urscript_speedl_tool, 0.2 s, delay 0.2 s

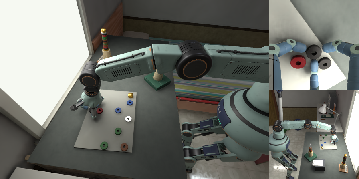R -191 562 358, -19 98 1, -36 -8 93, 38, tips 0 -26 133, 23 14 133, -23 14 132. Base. Camera 573, 4 74 67, 100 -5 0

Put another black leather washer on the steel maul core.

speedl(in_tool([0.000, 0.000, 0.000, 0.00, 0.00, 0.00]), a=5)
rq_move(213)
set_thumb([0.000, 0.009, 0.000])
set_index([-0.020, -0.006, 0.000])
set_middle([0.015, -0.007, 0.001])
set_base([0.000, 0.000, 0.00])
